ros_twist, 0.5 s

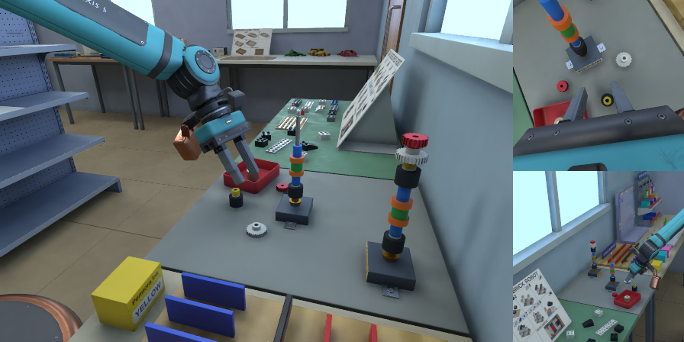R 542 412 79, 50 -15 -85, -28 -96 0, 43. Camera 725 -127 351, -26 87 -43, 96 28 -2

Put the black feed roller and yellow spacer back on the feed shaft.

twist: {linear: {x: -0.022, y: -0.003, z: -0.012}, angular: {x: 0.00, y: 0.00, z: 0.00}}
gripper: {position: 0.043}
